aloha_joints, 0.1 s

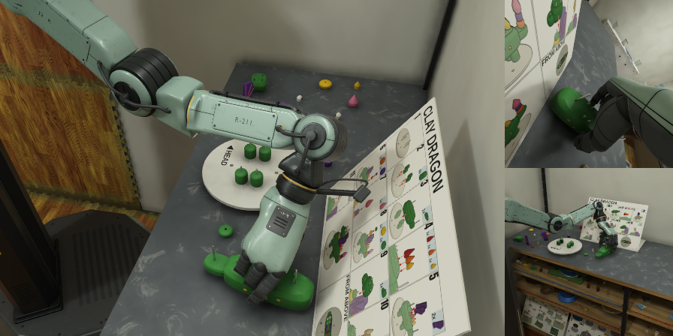R joints 49 52 45 -40 -104 71, 416 -583 35, -19 18 -97, -69 -73 0, 47, tips 19 10 148, 20 101 150, 8 52 89, -14 49 80. Torso joints 555. Base. Camera 251 -992 715, 24 68 -69, 94 -34 -1
[0.859, 0.915, 0.794, -0.693, -1.823, 1.238, 0.41, 0.019, 0.010, 0.148, 0.020, 0.101, 0.150, 0.008, 0.052, 0.089, -0.014, 0.049, 0.080, 0.555, 0.000, 0.000, 0.000]

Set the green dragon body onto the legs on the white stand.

[0.859, 0.909, 0.805, -0.694, -1.827, 1.235, 0.38, 0.019, 0.014, 0.148, 0.020, 0.098, 0.150, 0.008, 0.053, 0.089, -0.014, 0.049, 0.080, 0.555, 0.000, 0.000, 0.000]
